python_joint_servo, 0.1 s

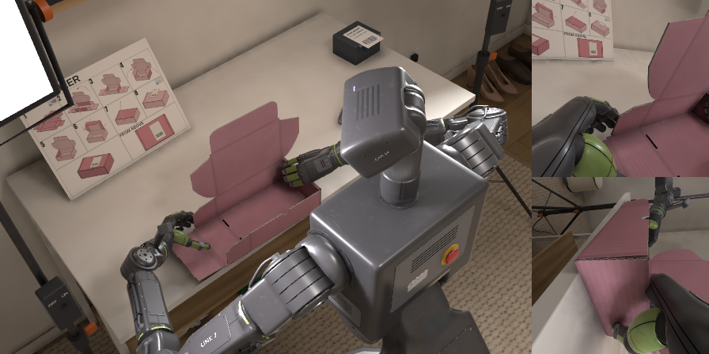R joints 34 57 -60 115 54 -21 -51, 474 -128 832, 72 12 -68, -2 99 15, 5, tips 13 43 122, 20 62 124, 4 64 125, -13 65 122, -27 71 109. L joints 23 48 -30 90 105 -46 1, 490 179 845, -16 -79 -60, -97 24 -6, 81, tips 14 2 124, 21 -94 125, 4 -94 126, -12 -95 122, -27 -95 107. Torso joints 391. Base. Camera -431 566 2017, 58 -38 -72, -62 -78 -9
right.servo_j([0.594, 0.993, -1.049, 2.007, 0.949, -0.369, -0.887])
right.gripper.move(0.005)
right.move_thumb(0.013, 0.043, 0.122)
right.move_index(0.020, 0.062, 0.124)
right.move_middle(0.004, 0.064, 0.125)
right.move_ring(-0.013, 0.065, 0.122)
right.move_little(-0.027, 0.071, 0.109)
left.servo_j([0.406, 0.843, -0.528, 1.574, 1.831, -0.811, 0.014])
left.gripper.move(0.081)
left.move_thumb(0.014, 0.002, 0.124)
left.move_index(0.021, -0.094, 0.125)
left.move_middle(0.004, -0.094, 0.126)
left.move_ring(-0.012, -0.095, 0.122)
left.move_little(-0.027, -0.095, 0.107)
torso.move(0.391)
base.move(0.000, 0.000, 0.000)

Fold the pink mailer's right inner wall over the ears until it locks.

right.servo_j([0.552, 1.080, -1.043, 2.031, 0.952, -0.306, -0.889])
right.gripper.move(0.000)
right.move_thumb(0.015, 0.058, 0.116)
right.move_index(0.020, 0.056, 0.122)
right.move_middle(0.004, 0.059, 0.123)
right.move_ring(-0.013, 0.062, 0.121)
left.servo_j([0.485, 0.888, -0.628, 1.665, 1.648, -0.796, 0.234])
left.gripper.move(0.080)
left.move_thumb(0.015, 0.002, 0.125)
left.move_index(0.021, -0.094, 0.126)
left.move_middle(0.004, -0.094, 0.125)
left.move_little(-0.028, -0.095, 0.107)
